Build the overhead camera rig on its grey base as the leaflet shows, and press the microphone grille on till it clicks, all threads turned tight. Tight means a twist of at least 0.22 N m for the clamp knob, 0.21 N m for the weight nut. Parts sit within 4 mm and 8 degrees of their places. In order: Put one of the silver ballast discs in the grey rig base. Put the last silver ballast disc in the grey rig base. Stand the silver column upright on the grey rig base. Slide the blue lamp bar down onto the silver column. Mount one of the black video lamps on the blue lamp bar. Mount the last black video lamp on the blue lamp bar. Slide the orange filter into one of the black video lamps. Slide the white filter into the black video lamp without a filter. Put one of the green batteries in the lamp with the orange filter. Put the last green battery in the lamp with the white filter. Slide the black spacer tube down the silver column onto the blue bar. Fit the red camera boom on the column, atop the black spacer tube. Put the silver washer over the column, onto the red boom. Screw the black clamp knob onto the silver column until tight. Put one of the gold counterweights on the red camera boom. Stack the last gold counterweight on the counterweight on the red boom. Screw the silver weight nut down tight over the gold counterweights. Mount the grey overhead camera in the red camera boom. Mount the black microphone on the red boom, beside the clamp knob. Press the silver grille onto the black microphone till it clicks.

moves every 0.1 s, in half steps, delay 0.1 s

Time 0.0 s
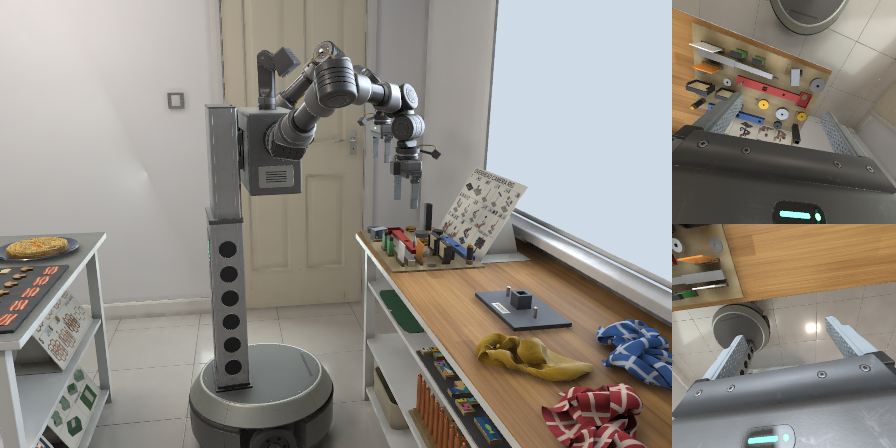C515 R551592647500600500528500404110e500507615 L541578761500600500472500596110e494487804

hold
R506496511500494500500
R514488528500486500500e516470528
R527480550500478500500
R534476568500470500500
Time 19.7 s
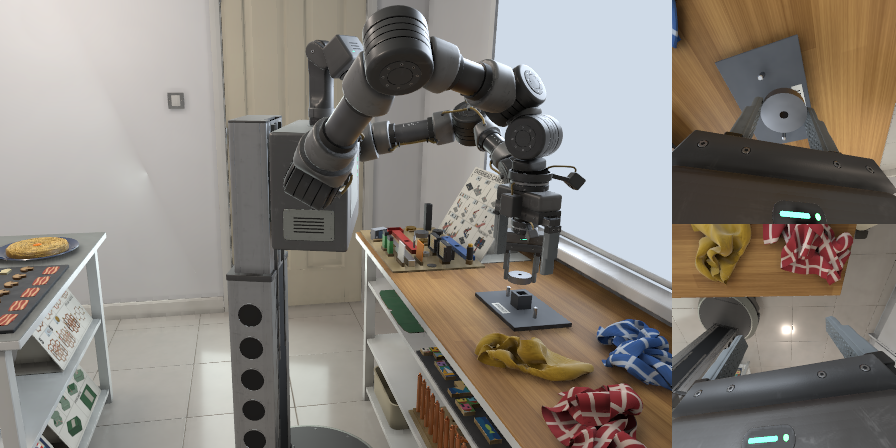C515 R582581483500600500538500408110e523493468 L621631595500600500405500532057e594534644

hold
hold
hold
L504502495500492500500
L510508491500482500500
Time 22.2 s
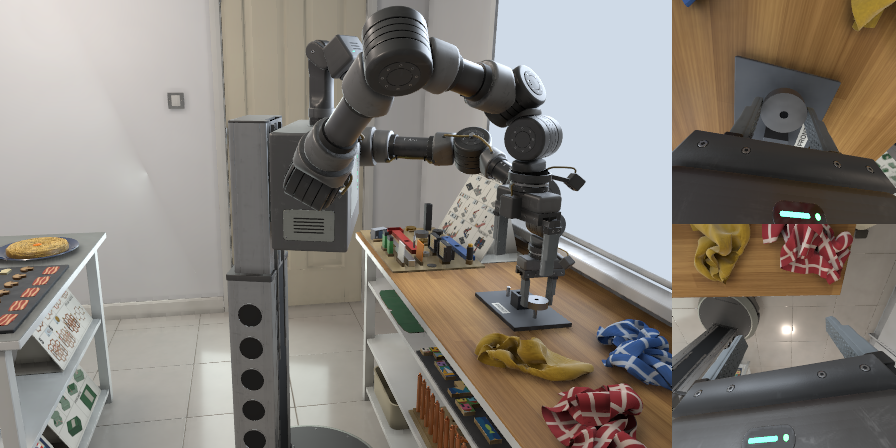C515 R582581483500600500538500408110e523493468 L631646588500600501402500482057e593552631

L499510502
hold
hold
hold
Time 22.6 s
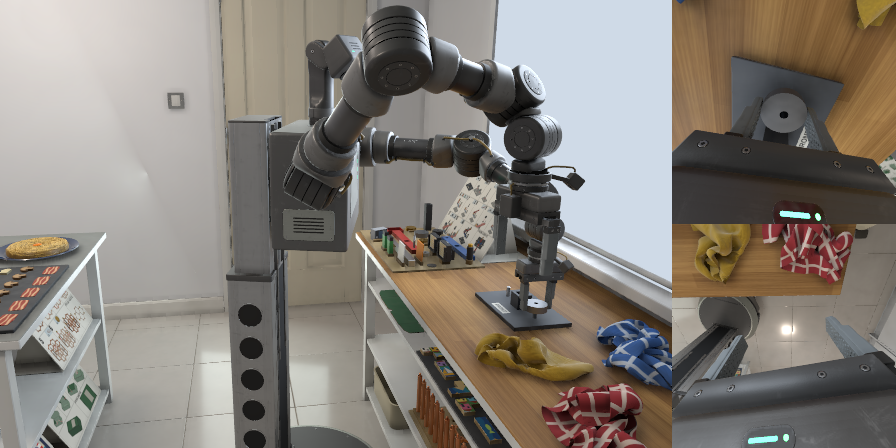C515 R582581483500600500538500408110e523493468 L631648588500600500402500482057e593553631

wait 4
L501496503
hold
hold
L501512503
L501526503
L499532502
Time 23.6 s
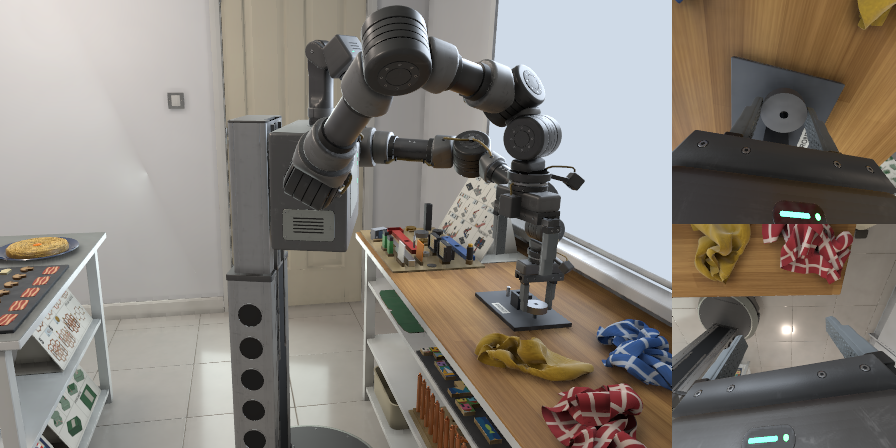C515 R582581483500600500538500408110e523493468 L631650588500600500402500482057e593553631

L499526502
hold
hold
hold
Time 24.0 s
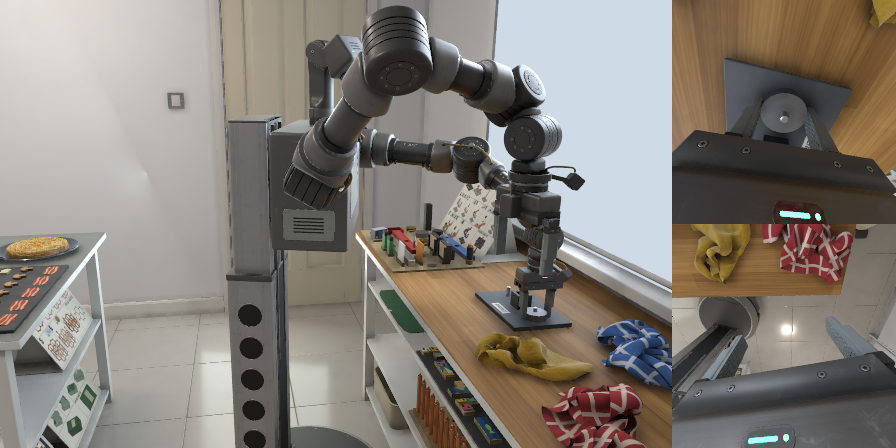C515 R582581483500600500538500408110e523493468 L631654588500600500402500482057e592557630

L499502502500500500510
hold
hold
hold
hold
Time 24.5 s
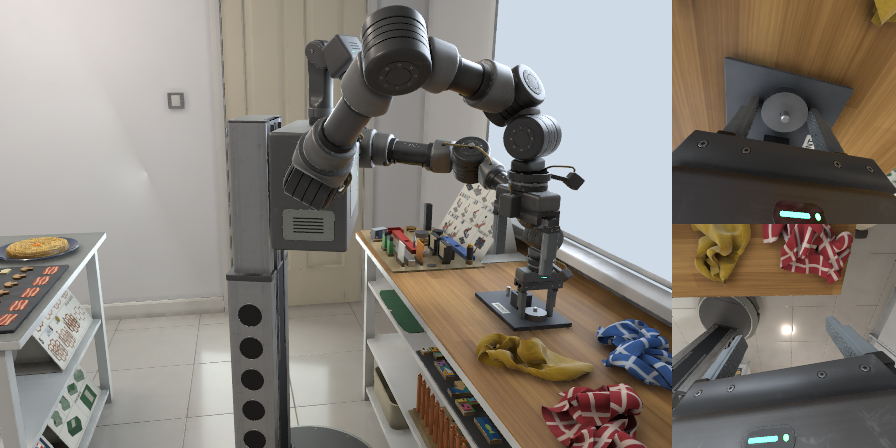C515 R582581483500600500538500408110e523493468 L631654589500600500402500481067e592558630

hold
hold
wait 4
L500476500
L500452500
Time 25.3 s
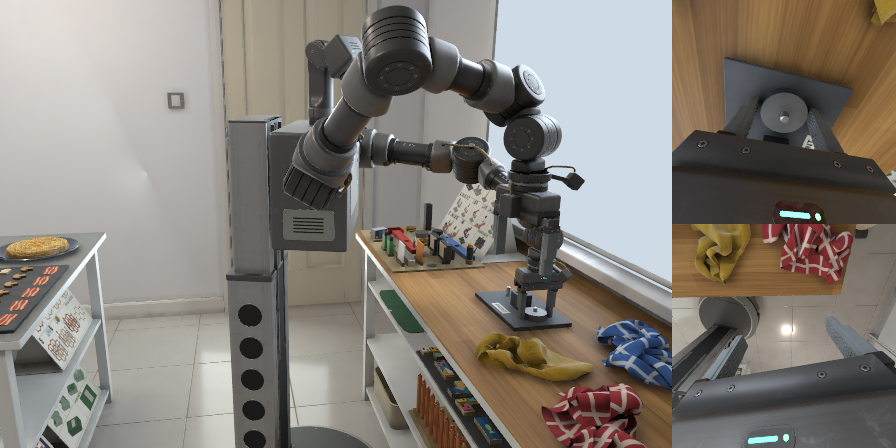C515 R582581483500600500538500408110e523493468 L631654589500600500402500482067e592558630

L502434510501494498500
L502434522500488500500
L502434546500484500500
L502440568501482503500
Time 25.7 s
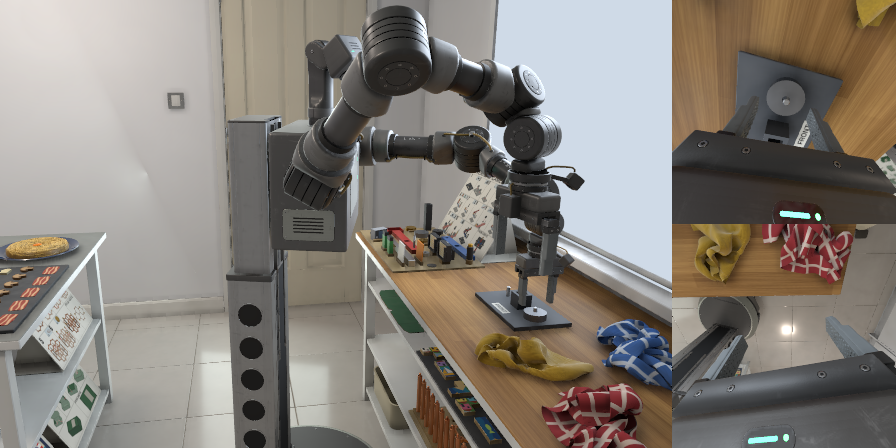C515 R582581483500600500538500408110e523493468 L631641591500600500403500477067e595547637

L502450590500480500500
L500460604500476500500
L497468611500472500500
L496476615501470503500
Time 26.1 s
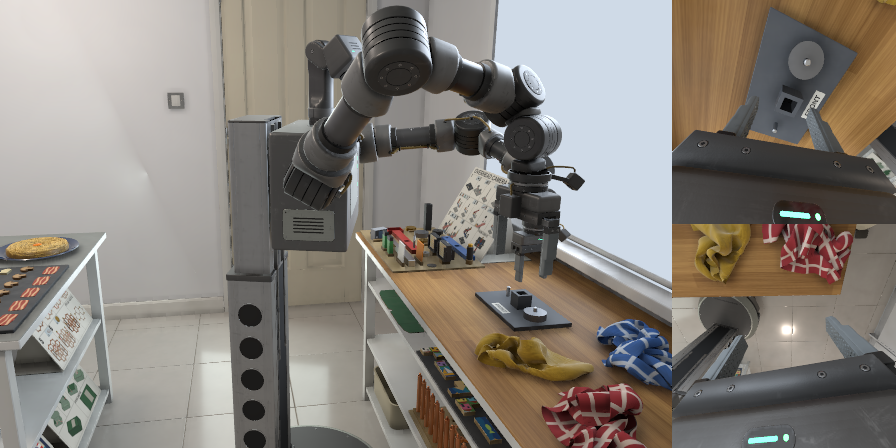C515 R582581483500600500538500408110e523493468 L631632610501600500408501462067e597539658

L493484616499470502500
L491488615499470502500
L488490616500470500500
L487494616502468501500
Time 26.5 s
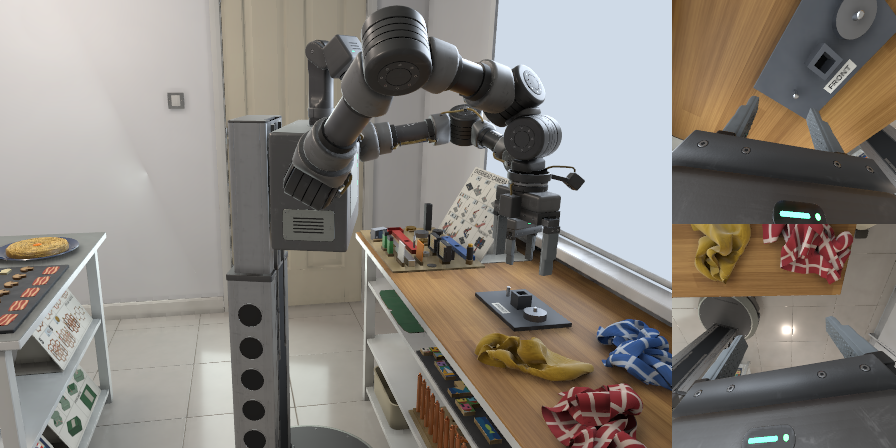C515 R582581483500600500538500408110e523493468 L630629630500600500416500445067e596537676

L486496618502468501500
L485498615500468500500e467496595
L483500614500470500500e462496592
L478502614500470500500e459502587
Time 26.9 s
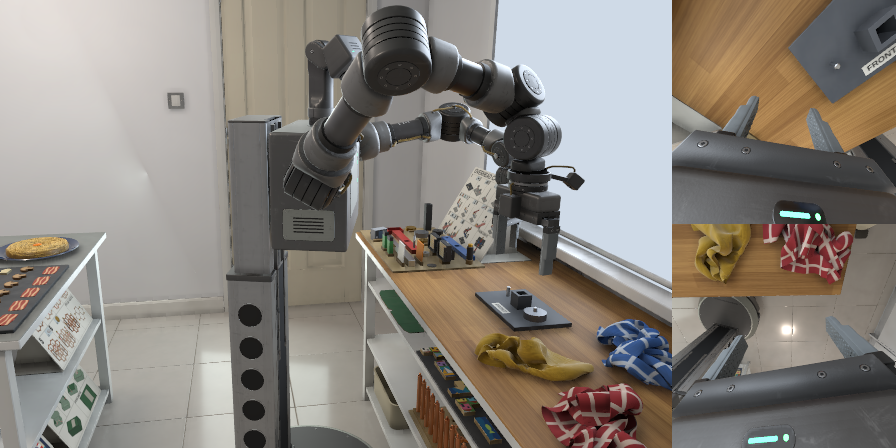C515 R582581483500600500538500408110e523493468 L627628656500600500432500426067e588537701

L478504616499470502500e456508586
L477506614500470500500e450506583
L475506613500472500500
L475506613500474500500
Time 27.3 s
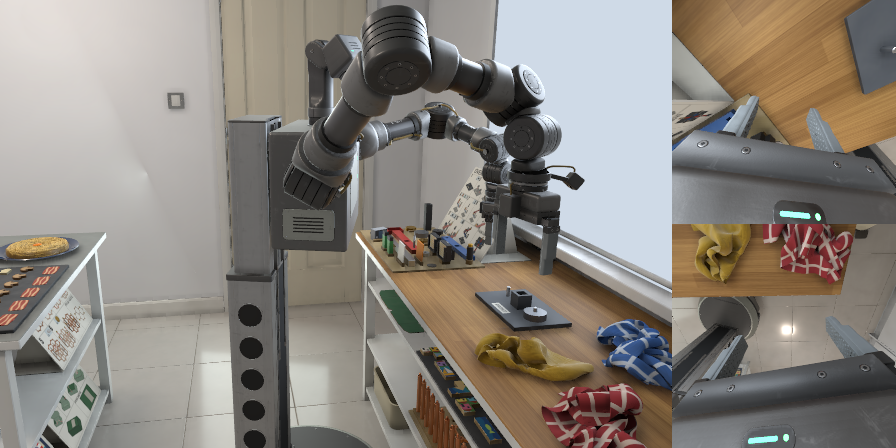C515 R582581483500600500538500408110e523493468 L623629679500600500449500414067e578538719

L472506614502476501500
L470508613502478501503
L468510614500484500500
L468510612500490500500
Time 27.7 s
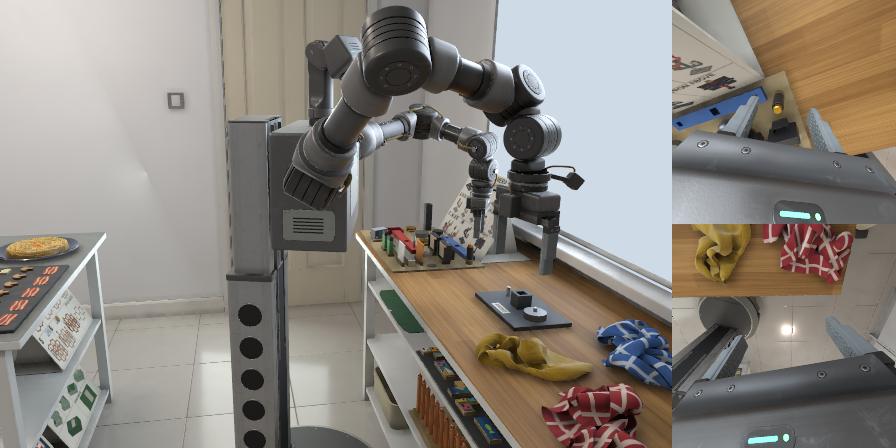C515 R582581483500600500538500408110e523493468 L618630700500600500462500407067e570540729

L467512610
L465512611e443508543
L463512610
L463512610
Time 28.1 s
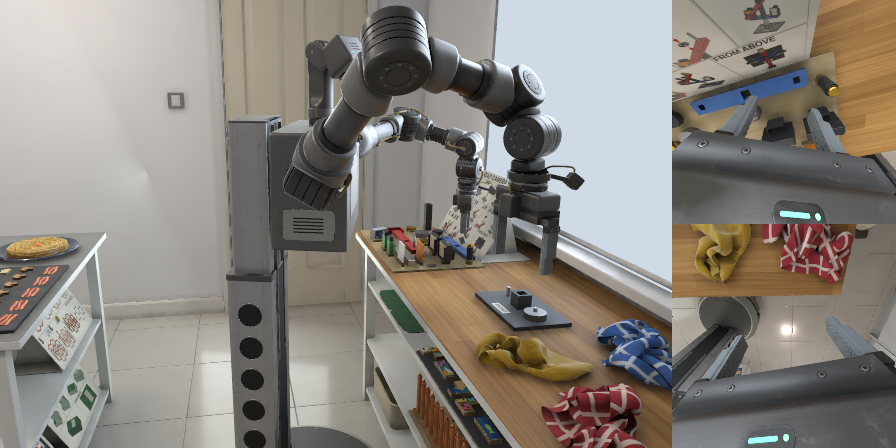C515 R582581483500600500538500408110e523493468 L610633725500600500467500406070e554543742

L461512609
L458514606
L456516607
L456518607
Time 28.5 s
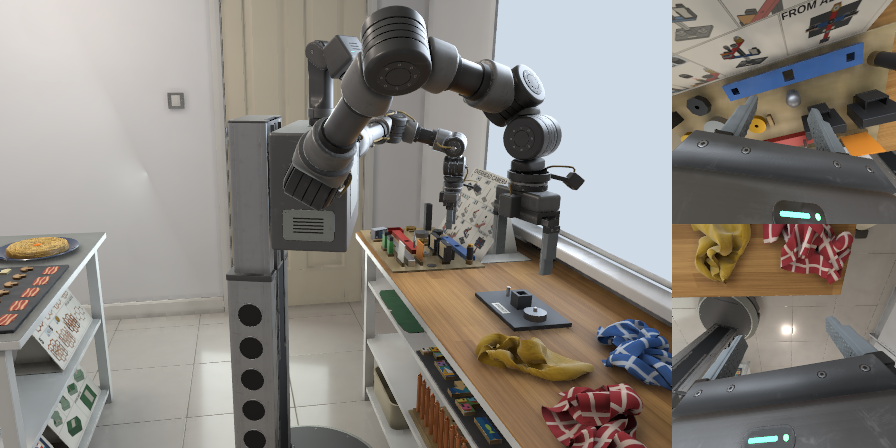C515 R582581483500600500538500408110e523493468 L603635744500600500467500406070e546546747

L454518605
L453520602
L450522599
L453522591
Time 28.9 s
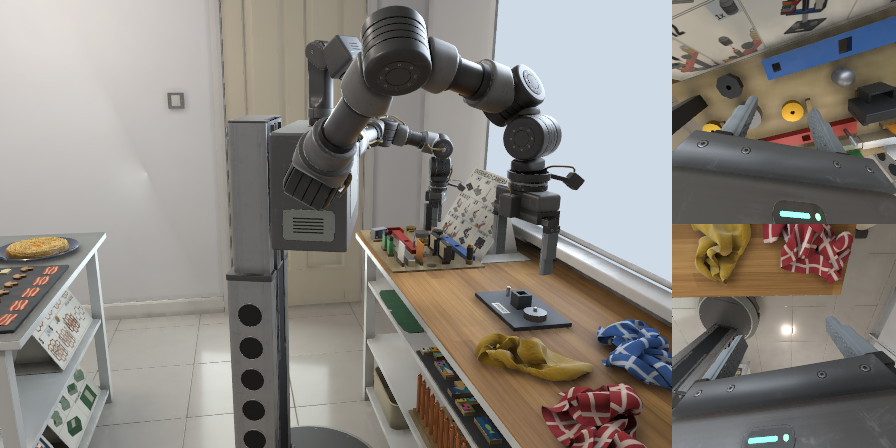C515 R582581483500600500538500408110e523493468 L593639768500600500467500406070e538550751

L461520573
L471518553
L483516530
L491512516
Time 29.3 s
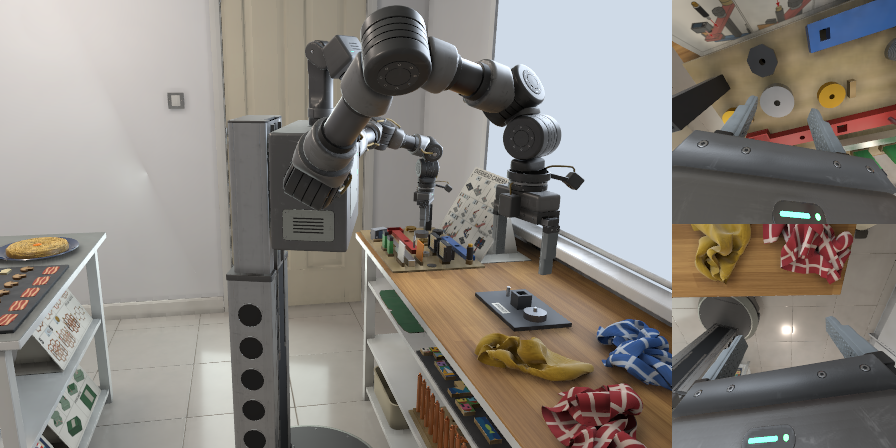C515 R582581483500600500538500408110e523493468 L585643782500600500467500406070e537552751

L498506506
L499502502
hold
hold
L498524499e503516499
